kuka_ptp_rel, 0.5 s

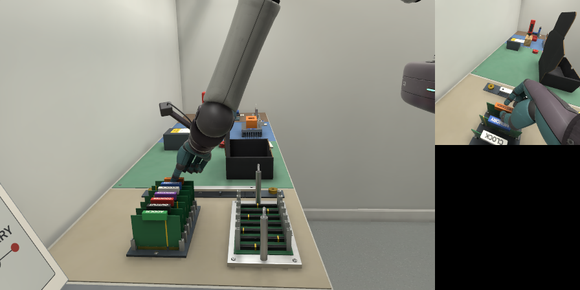R joints -7 70 -4 87 82 -35 12, 654 -64 95, 50 5 -87, 10 -100 0, 6, tips 15 31 124, 15 61 125, 6 44 75, -10 40 66, -21 39 60. Torso joints 905. Base. Camera 410 644 385, 18 -95 -27, -98 -17 -3

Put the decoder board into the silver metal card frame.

GRIP(0.3)
SET_thumb({thumb_x 0.0, thumb_y 3.0, thumb_z 0.1})
SET_index({index_x 0.4, index_y -4.7, index_z -0.1})
